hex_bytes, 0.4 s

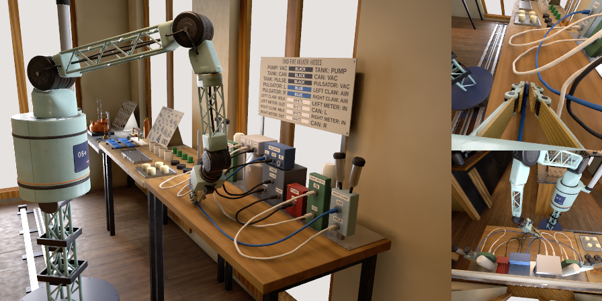R -117 610 1583, -27 71 65, 92 0 39, 14. Base. Camera 639, 1 24 97, 100 -2 0

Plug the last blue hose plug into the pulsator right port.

9098005C97AC7EF86BFFF800800800
